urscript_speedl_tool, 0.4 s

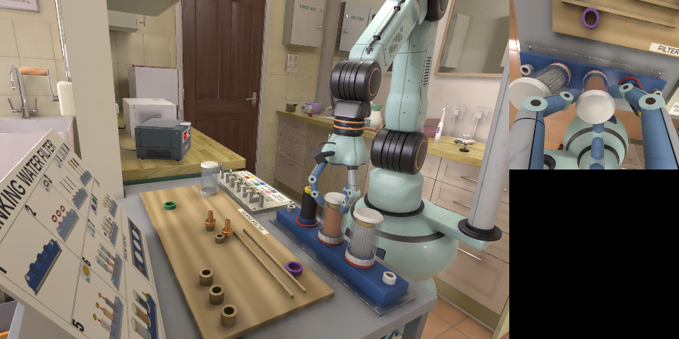R 197 249 575, 2 100 0, -17 0 99, 48, tips 0 -32 146, 32 12 146, -22 21 146. Base. Camera 382, 2 31 95, 100 -6 0

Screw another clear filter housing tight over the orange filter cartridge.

speedl(in_tool([-0.003, 0.003, 0.000, 0.00, 0.01, -0.30]), a=5)
rq_move(194)
set_thumb([0.000, -0.046, 0.023])
set_index([0.052, 0.026, 0.032])
set_middle([-0.047, 0.037, 0.034])
set_base([0.000, 0.000, 0.000])
